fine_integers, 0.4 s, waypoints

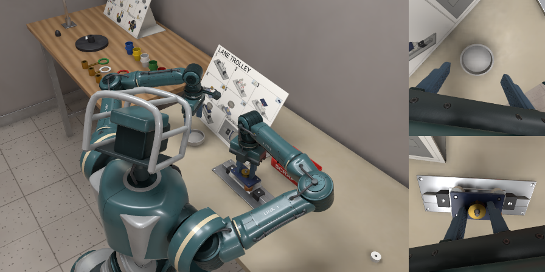R 393 -57 71, -1 -1 -100, 16 -99 1, 38. L 429 241 92, 0 1 -100, -91 -42 0, 94. Base. Camera -360 -650 1029, 52 55 -65, 73 -69 0
39312,-5685,7143,31235,2473,-110,3822,42889,24106,9207,-26403,16925,39,9398,0,0,0

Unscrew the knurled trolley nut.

39316,-5684,7144,28991,-11786,-86,3822,42886,24115,9198,-26405,16925,44,9397,-12,0,1
